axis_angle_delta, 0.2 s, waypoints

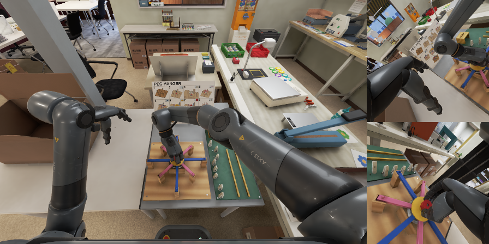R 457 33 121, -4 -2 -100, -89 -46 5, 21, tips 16 28 123, 25 66 125, 6 64 124, -13 40 63. L 459 254 342, -1 1 -100, -94 34 1, 96, tips 17 13 122, 29 -106 123, 6 -107 125, -18 -107 121. Base. Head 0 49. Camera 128 0 759, 66 0 -75, 0 -100 0

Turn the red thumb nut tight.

right position: -0.1 0.0 0.0; rotation: 0.00 0.00 -1.00 7.3; gripper: 0.7; thumb: 0.5 3.7 -1.7; index: -0.2 -2.3 -0.8; middle: 0.0 -2.0 -0.9; ring: 0.0 0.0 -0.3
left position: 0.0 0.0 0.0
base: 0.0 0.0 0.0
